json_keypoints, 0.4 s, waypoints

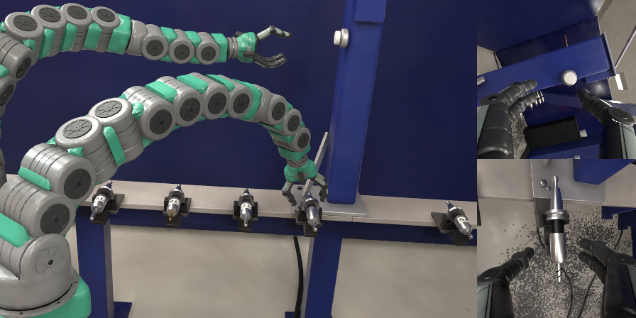R 899 -113 121, 40 1 -92, 75 -59 31, 69, tips 0 -44 146, 12 43 146, -12 42 146. L 923 83 533, 94 -34 0, -11 -32 94, 61, tips 0 39 146, 12 -38 147, -12 -38 146. Camera -196 -1171 899, 56 72 -40, 80 -59 5
{"right": {"points": [850.8, -115.2, 231.4, 865.3, -87.3, 107.3, 931.8, -139.5, 135.3], "thumb": [0.0, -43.6, 145.8], "index": [11.5, 42.5, 146.5], "middle": [-11.5, 42.4, 146.4]}, "left": {"points": [810.5, 123.8, 533.2, 918.9, 70.5, 571.0, 928.1, 96.3, 495.3], "thumb": [0.0, 39.5, 145.5], "index": [11.5, -38.2, 146.7], "middle": [-11.5, -38.2, 146.5]}}

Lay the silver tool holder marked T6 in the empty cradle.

{"right": {"points": [811.6, -138.7, 287.0, 824.8, -110.8, 162.8, 891.8, -163.2, 190.2], "thumb": [0.0, -43.4, 145.7], "index": [11.5, 43.1, 146.5], "middle": [-11.5, 42.5, 146.3]}, "left": {"points": [810.4, 123.7, 533.4, 918.8, 70.5, 571.3, 928.0, 96.5, 495.3], "thumb": [0.0, 39.7, 145.3], "index": [11.5, -38.2, 146.6], "middle": [-11.5, -38.2, 146.4]}}
